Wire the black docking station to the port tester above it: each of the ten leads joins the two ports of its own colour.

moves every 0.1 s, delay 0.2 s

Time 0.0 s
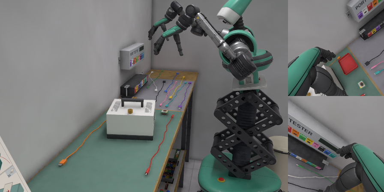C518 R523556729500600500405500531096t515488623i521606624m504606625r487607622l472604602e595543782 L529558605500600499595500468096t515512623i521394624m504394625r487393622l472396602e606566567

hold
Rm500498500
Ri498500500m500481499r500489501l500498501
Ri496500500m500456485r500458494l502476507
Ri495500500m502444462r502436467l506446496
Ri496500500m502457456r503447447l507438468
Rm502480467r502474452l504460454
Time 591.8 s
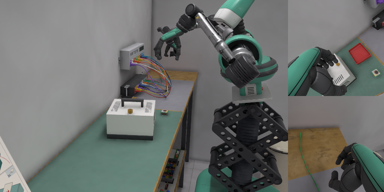C518 R542592770474594523578506562007t517531607i518563608m507544574r490540566l479539560e615534765 L527558582500600500596500473061t515491625i521415626m504415625r488414622l473413610e590559522

B511455511
B508468508
B503485504
hold
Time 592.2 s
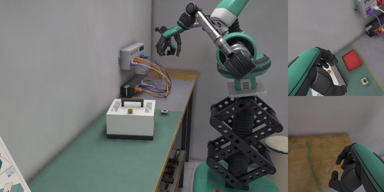C518 R539594790474594520576507564007t517531607i518563608m507544574r490540566l479539560e611534784 L529558603500600499597500477061t515491625i521415626m504415625r488414622l473413610e594559540

hold
hold
hold
hold
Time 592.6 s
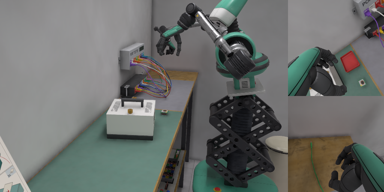C518 R539593790474594521576507565007t517531607i518563608m507544574r490540566l479539560e611534784 L530558602500600500597500477061t515491625i521415626m504415625r488414622l473413610e594559541

hold
hold
hold
hold
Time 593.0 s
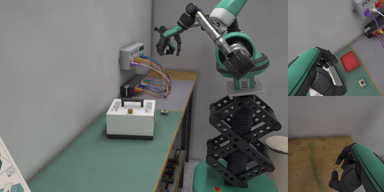C518 R538593791474594521576507565007t517531607i518563608m507544574r490540566l479539560e611534785 L530558603500600499597500477061t515491625i521415626m504415625r488414622l473413610e594559541

hold
R500504505500501500500
R500508511499503500500
R500516520499506500500
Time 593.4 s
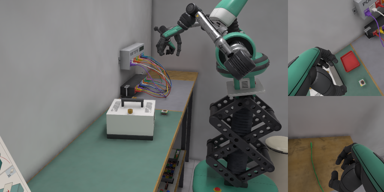C518 R538593791474594521576507565007t517531607i518563608m507544574r490540566l479539560e611534785 L530558603500600500597500477061t515491625i521415626m504415625r488414622l473413610e594559541

R500523528498508500500
R499528535498509500500
R499529538498510500500e493519503
R499530539498510500500
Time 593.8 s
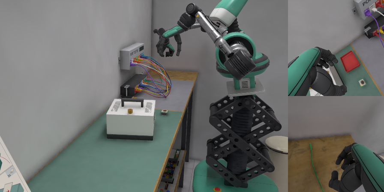C518 R538601800476595521582508557007t517531607i518563608m507544574r490540566l479539560e610538785 L530558603500600500597500477061t515491625i521415626m504415625r488414622l473413610e594559541

R499531539498510501500
R499530538498511501500e487521498
R499530538498511501500
R499529537498510501500
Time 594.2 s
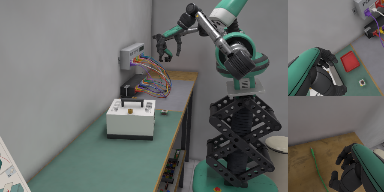C518 R538614816479596521589510544007t517531607i518563608m507544574r490540566l479539560e605546786 L530558603500600500597500477061t515491625i521415626m504415625r488414622l473413610e594559541

R499525533499508501500
R499518523500506501500
R499511514500504501500
R499505506
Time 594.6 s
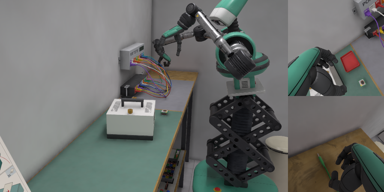C518 R538626831482596521595511531007t517531607i518563608m507544574r490540566l479539560e598554782 L530558603500600500597500477061t515491625i521415626m504415625r488414622l473413610e594558541

R500501502
hold
hold
R499505502t500499500i499501500
R499510504500501499500
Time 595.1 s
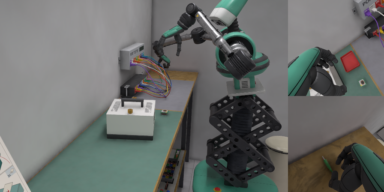C518 R538628833482596521595512528007t517531607i518563608m507544574r490540566l479539560e596556781 L530558603500600500597500477061t515491625i521415626m504415625r488414622l473413610e594558541

R498515504i500501500
R498516503501501499500
R499513502
R500509501
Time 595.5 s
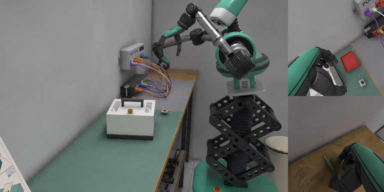C518 R538633835483596521596511527009t517530607i518564608m507544574r490540566l479539560e592560779 L530558603500600500597500477061t515491625i521415626m504415625r488414622l473413610e594558541

R500505500
hold
hold
hold
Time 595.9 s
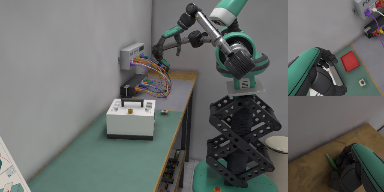C518 R538636835483596523596510527009t517530607i518564607m507544574r490540566l479539560e591562778 L530558603500600500597500477061t515491625i521415626m504415625r488414622l473413610e594558541

Rt500505500i500496501
hold
Ri500496501
Rt500502500i500495500
Ri500495500
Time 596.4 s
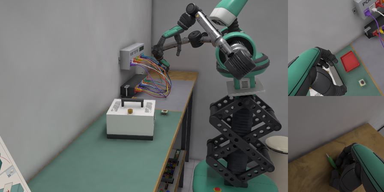C518 R538636835483596523596510527002t517534607i518560608m507544574r490540566l479539560e591562778 L530558603500600500597500477061t515491625i521415626m504415625r488414622l473413610e594558541

Rt500501499
Rt500502500i500496501
Rt500503500i500496500
Rt500503500i500496500
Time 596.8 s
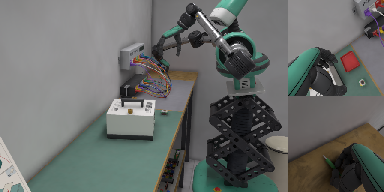C518 R538636835483596522596510527000t517536606i519555608m507544574r490540566l479539560e591562778 L530558603500600500597500477061t515491625i521415626m504415625r488414622l473413610e594558541

Rt500500499i500499499
Rt501502498i501498498m500500498r500500499l500500498
Rm500500497r500500497
Rt501503499i501497499l500500497
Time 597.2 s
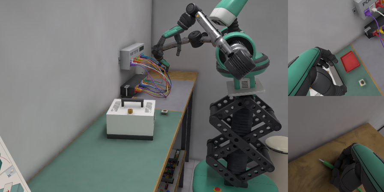C518 R538636835483596522596510527000t517537606i519553607m507544574r490540566l479539560e591562778 L530558603500600500597500477061t515491625i521415626m504415625r488414622l473413610e594558541

Rt500504499i500496499m500500497r500500497
Rt500503499i500497499m500500497r500500497l501501498
Rt500502499i500498499m500500497l501501498
Rm500500497r500501498l500501498
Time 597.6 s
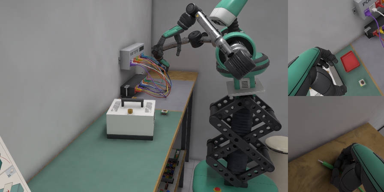C518 R538636835483596522596510527000t518537606i519553608m507544570r490540562l479540557e591562778 L530558603500600500597500477061t515491625i521415626m504415625r488414622l473413610e594558541

Rl500500498
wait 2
R500499500
R500496500
R500492500
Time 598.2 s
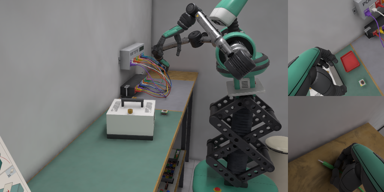C518 R538636835483596522596510527000t518537606i519553607m507544567r491541560l479540554e591562778 L530558603500600500597500477061t515491625i521415626m504415625r488414622l473413610e594558541

R500489500
R500489500
R501491500
R501494500
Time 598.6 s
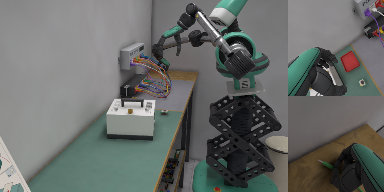C518 R538633835483596522596510527000t518537606i519553607m507544567r491541560l479540554e592559779 L530558603500600500597500477061t515491625i521415626m504415625r488414622l473413610e594558541

hold
R500499500
hold
hold
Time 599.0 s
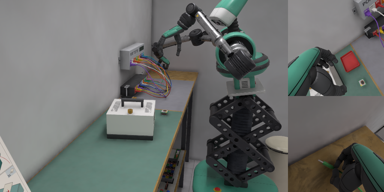C518 R538631835483596522596510527000t518537606i519553607m507544567r491541560l479540554e593559779 L530558603500600500597500477061t515491625i521415626m504415625r488414622l473413610e594558541

R502499496499500499500
R504499491
R508499483499501498500
R511500477498501496500
R512502474497500495500
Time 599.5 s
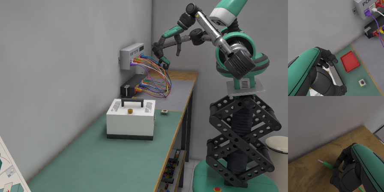C518 R539631831485596522596509527000t518537606i519553607m507544567r491541560l479540554e595557781 L530558603500600500597500477061t515491625i521415626m504415625r488414622l473413610e594558541

R512503473497500495500t500503499r499501499
R513505473497499496500i500497499m500500499
R513506475497499496500
R512507477497499496500
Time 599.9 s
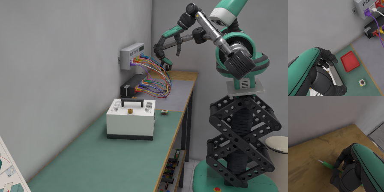C518 R544632820491598518596504527000t517537606i519553608m507544567r490541560l479540554e600555784 L530558603500600500597500477061t515491625i521415626m504415625r488414622l473413610e594558541

R510508481498500496500m500500499r500501499l500501499
R506509488
R503508495499500499500
R501505499m500500501l501500501
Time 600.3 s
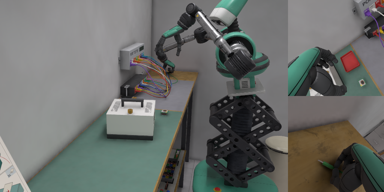C518 R549635812495599516596500527000t517537607i519552608m507544566r490542559l478541553e602555785 L530558603500600500597500477061t515491625i521415626m504415625r488414622l473413610e594558541

Rr500499501
Rt501504498i501496498m499500500r500499500
Rt500505498m500500499r500500499l500500499
Rm500500498
R500502502t500503499i500499499m500500501r500500501l501500500
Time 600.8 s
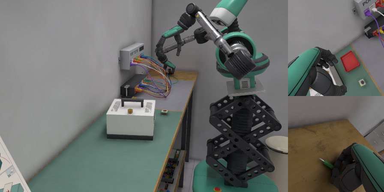C518 R549636812495599515596500527000t518537606i519552608m506544566r490542559l479541554e602556785 L530558603500600500597500477061t515491625i521415626m504415625r488414622l473413610e594558541

R499502503t500499500i499504500m500499505l501499504
Rt500496500i499508500m500500506r500498507l500499503
R500502502t500495501i499508500m500500503
Rt500495501i499508501m500500502l500500502
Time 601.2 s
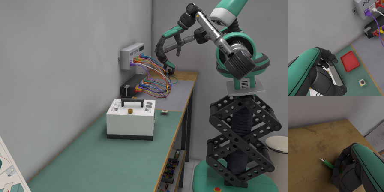C518 R548636812495599515596500527000t518537605i519554607m507543568r490542560l479540555e601556785 L530558603500600500597500477061t515491625i521415626m504415625r488414622l473413610e594558541

Rm500500502r500500502
Rt500496502i499505502
Rm500500502l500500502
Rt500500501i500500501l500499502
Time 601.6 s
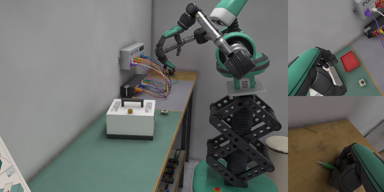C518 R549636812495599515596500527004t518533606i518561607m507544572r490540566l479540558e602556785 L530558603500600500597500477061t515491625i521415626m504415625r488414622l473413610e594558541

R499502502500497500500t500504499i500496499m500500499r500500498l500499500
R499502504500494500500t501506498i501494498m500500497r500500497l501500498
hold
Rm500500497r500500497l501501497
Rt500502500i500498500m500500497r500500497
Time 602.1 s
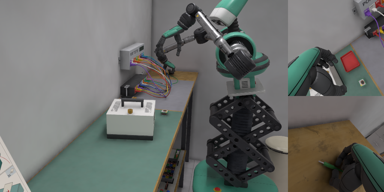C518 R548636813495599515595500532000t518537605i519558606m507543571r490540564l479540558e602556785 L530558603500600500597500477061t515491625i521415626m504415625r488414622l473413610e594558541

Rm500500497l500500498
Rt500502500i500498500m500500497r500500497l500500498
R500500500t500503499i501497499m500500497l500500498
R500498500m500500497r500501497l500501498
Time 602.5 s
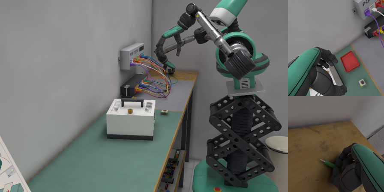C518 R548636813495599515595500532000t518538605i519556606m507543567r490540561l479540555e602556785 L530558603500600500597500477061t515491625i521415626m504415625r488414622l473413610e594558541

R500494500t500502499i500498500m500500497l500501498e500494500
R500491501t500501500i500499501m500501498
R500489500m500501501r499502500
R500489500i500499500m500500503r499501501l500500501
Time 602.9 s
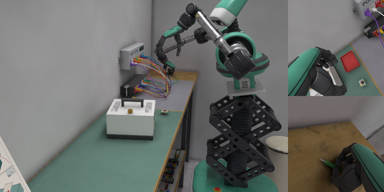C518 R548635813495599515595500532000t518539605i519556606m507544564r490541558l478541552e602554785 L530558603500600499597500477061t515491625i521415626m504415625r488414622l473413610e594559541

R500491500r500501502l500499502
Rt500501500i500499500m500500502r500500502
Rt499500501i500499501m499500508r500498508l501498507
Rt499503501i500497501
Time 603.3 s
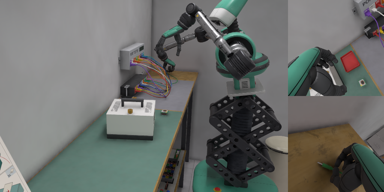C518 R548631814495599515595500532000t518539605i519555607m507544566r490542559l478541553e603553785 L530558603500600500597500477061t515491625i521415626m504415625r488414622l473413610e594559541

Rt499503501i500496500
Rt500496501i500504500
Rt500491501i499508499m500500501
Rt500492501
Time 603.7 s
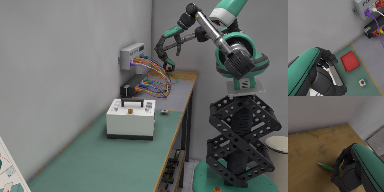C518 R548631814495599515595500532000t517541606i519553608m506543573r490540566l479539560e603553785 L530558603500600500597500477061t515491625i521415626m504415625r488414622l473413610e594559541

Rt500495500i499505500
R500500500500499500500
R501502500500497500500
R502504500500495500500
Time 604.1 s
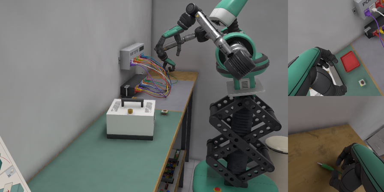C518 R548631813495599515595500533004t517533607i518561607m506544574r490540566l479539560e603553785 L530558603500600500597500477061t515491625i521415626m504415625r488414622l473413610e594559541

R502508501500494500500
R501510501500495500500
R500511500500497500500
R500509500
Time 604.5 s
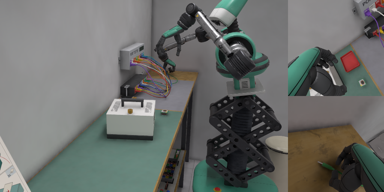C518 R549634814494599514592500539005t518533607i518561607m506543574r490540566l479539560e604554786 L530558603500600500597500477061t515491625i521415626m504415625r488414622l473413610e594559541

hold
hold
Ri500500501
hold
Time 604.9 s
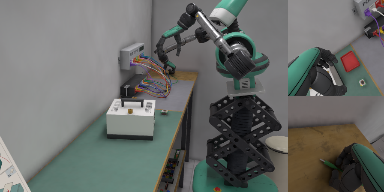C518 R548636814493599514591500541004t518533606i518561607m506543574r490540566l479539560e604554786 L530558603500600500597500477061t515491625i521415626m504415625r488414622l473413610e594559541

Rt500502501i500498501
R501502501t500505500i500496500
hold
Ri501495500
R500502501i501496501
Ri501496501
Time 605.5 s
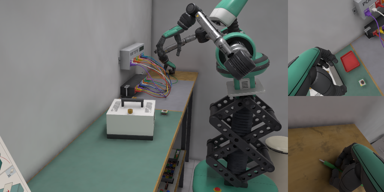C518 R549636814493599514591500541000t518537606i518558607m506543574r490540566l479539560e604554786 L530558603500600500597500477061t515491625i521415626m504415625r488414622l473413610e594559541

Rt500499501i500496501
Rt500500499i500499499r500500499l500500499
Rt500503498i500496498m500500498r500500498l500500498
Rt501506497i501494497m500500497r500500497l501500497
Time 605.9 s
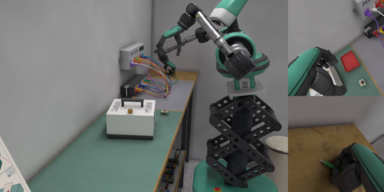C518 R549636814493599514591500541000t518537606i519554608m506543574r490540566l479539560e604554786 L530558603500600500597500477061t515491625i521415626m504415625r488414622l473413610e594559541

Rm500500497r500500497
R500500500t500503499i500497499m500500497r500500497l501501497
R501497499501499500500m500500497r500500497
R502493496503498501500m500500497
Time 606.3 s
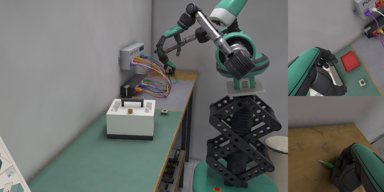C518 R549636814493599514591500541000t518538605i519553607m506543571r490540563l479539557e604554786 L530558603500600500597500477061t515491625i521415626m504415625r488414622l473413610e594559541

R506488489504498502500m500500497r500501498l500501498
R509486482504497502500
R511488478503496502500m500501498r500501498
R511492476502496502500m500501498r500501498l500500499
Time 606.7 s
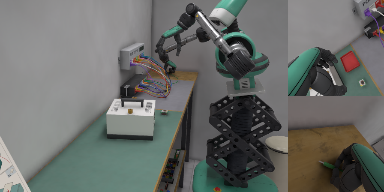C518 R550633811491598518590500543000t517537606i519553607m506544568r490540561l479540554e609552788 L530558603500600500597500477061t515491625i521415626m504415625r488414622l473413610e594559541

R512494475502497501500
R512495475501497500500r500501499
R512495475501497500500
R511496475501497500500
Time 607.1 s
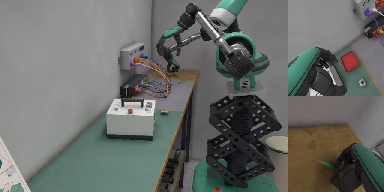C518 R555629801488597521588501548000t517537606i519553607m506545565r490541559l478541553e615551790 L530558603500600500597500477061t515491625i521415626m504415625r488414622l473413610e594559541

R511496475501497500500
R511497476501497501500e504498501
R509497480e502496500
R507498486500498500500
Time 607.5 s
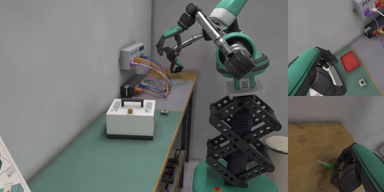C518 R559627791486596523585500552000t517537606i519553607m506545565r490542558l478541553e617551791 L530558603500600500597500477061t515491625i521415626m504415625r488414622l473413610e594559541

R504499493
hold
hold
hold
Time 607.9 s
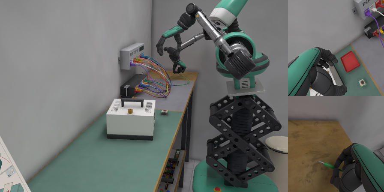C518 R562627786485596523584501554000t517537606i519553607m506545565r490542558l478541553e618550791 L530558603500600500597500477061t515491625i521415626m504415625r488414622l473413610e594558541

R500496494500500501500
R501492486499499502500
R501487476499498504500
R502482467499498505500
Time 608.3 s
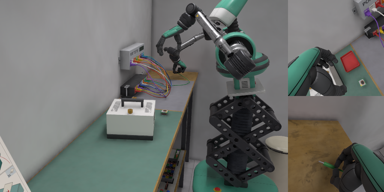C518 R561626784484596523584501554000t517537606i519553607m506545565r490542558l478541553e618550791 L530558603500600500597500477061t515491625i521415626m504415625r488414622l473413610e594559541

R502480461498498506500
R502479459498497506500m500500499r500501499l500501499
R502479459499496506500t501504498i501496498
R502480458499495505500t501505498e485488494
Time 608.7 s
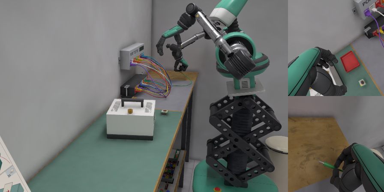C518 R562619770476595520582509557000t517537606i519553607m506545565r490542558l478541553e617548790 L530558603500600500597500477061t515491625i521415626m504415625r488414622l473413610e594558541

R501482457499494505500i501495498e482485491
R500483457499492504500t501506497i501494497e477483487
R499484458500491503500t501507497
R498485460500491502500t501508496i501493496e474480482
